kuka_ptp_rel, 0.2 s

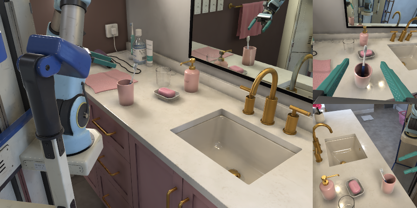R joints 6 27 42 124 -85 86 -34, 638 -117 1125, 47 -78 -41, -86 -51 -1, 80. Torso joints 720. Camera -497 -503 1531, 88 15 -46, 16 -99 -1

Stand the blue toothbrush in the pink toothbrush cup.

PTP_REL {A1 0.00, A2 -0.18, A3 0.07, A4 -0.05, A5 0.15, A6 0.01, A7 -0.19}
